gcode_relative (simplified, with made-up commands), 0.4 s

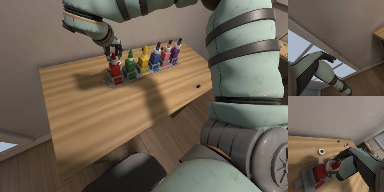R 564 -172 123, 0 1 -100, 48 -88 -1, 28, tips 12 19 104, 18 60 105, 4 59 105. L 441 389 284, 0 0 -100, -95 -30 0, 81, tips 13 10 103, 18 -89 104, 3 -90 105. Base. Camera 216 -45 406, 38 -42 -83, -53 -83 17

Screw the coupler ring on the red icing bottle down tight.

T1 G91 G1 X-0.2 Y0.4 Z-0.5 A-0.2 B0.2 C-44.9 S13.5
